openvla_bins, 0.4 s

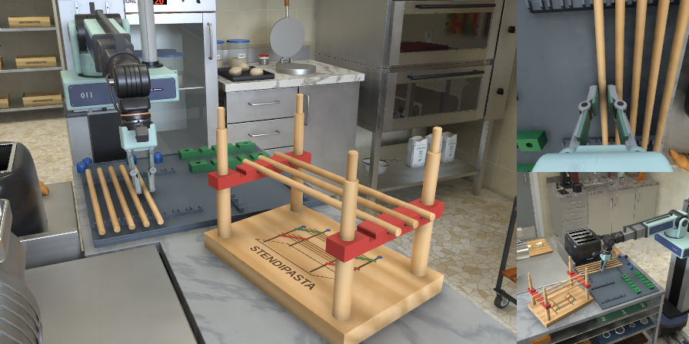R -252 30 1047, 8 98 17, -92 14 -35, 16. Base. Camera 437, 0 -93 -36

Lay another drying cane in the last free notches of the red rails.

128 128 128 128 128 128 0 128 128 128
